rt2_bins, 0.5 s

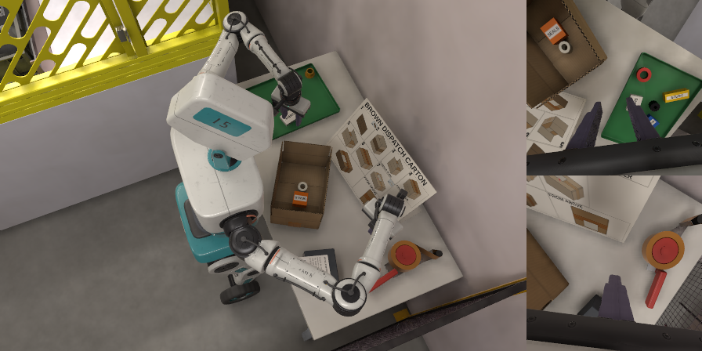R 481 -279 168, 0 0 -100, 34 -94 0, 0. L 363 198 225, 10 6 -99, -61 79 -1, 48. Base. Camera 3 -551 1664, 12 37 -92, 94 -33 -1

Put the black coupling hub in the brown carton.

0 128 128 128 128 128 128 255 135 204 83 132 123 81 145 128 128 128
